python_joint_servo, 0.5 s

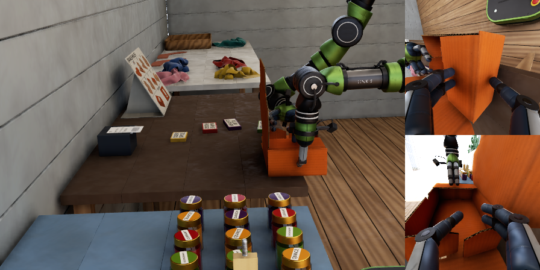R joints 9 20 34 57 -109 -48, 486 -59 865, 25 96 -16, 96 -21 19, 32, tips 0 -25 146, 12 24 146, -12 23 146. L joints 6 -2 92 3 -86 -96, 459 157 853, 4 -68 -74, 5 74 -67, 61, tips 0 40 146, 12 -40 147, -12 -38 147. Torso joints 738. Base. Camera 656 1639 1326, 5 -96 -27, -100 -4 -5
right.servo_j([0.160, 0.357, 0.598, 0.988, -1.894, -0.839])
right.gripper.move(0.032)
right.move_thumb(0.000, -0.025, 0.146)
right.move_index(0.012, 0.024, 0.146)
right.move_middle(-0.012, 0.023, 0.146)
left.servo_j([0.097, -0.033, 1.601, 0.050, -1.508, -1.682])
left.gripper.move(0.061)
left.move_thumb(0.000, 0.040, 0.146)
left.move_index(0.012, -0.040, 0.147)
left.move_middle(-0.012, -0.038, 0.147)
torso.move(0.738)
base.move(0.000, 0.000, 0.000)

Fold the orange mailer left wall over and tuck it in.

right.servo_j([0.158, 0.367, 0.568, 0.983, -1.886, -0.853])
right.move_thumb(0.000, -0.027, 0.146)
right.move_index(0.012, 0.024, 0.147)
right.move_middle(-0.012, 0.022, 0.146)
left.servo_j([0.076, -0.036, 1.596, 0.019, -1.493, -1.660])
left.gripper.move(0.060)
left.move_index(0.012, -0.038, 0.147)
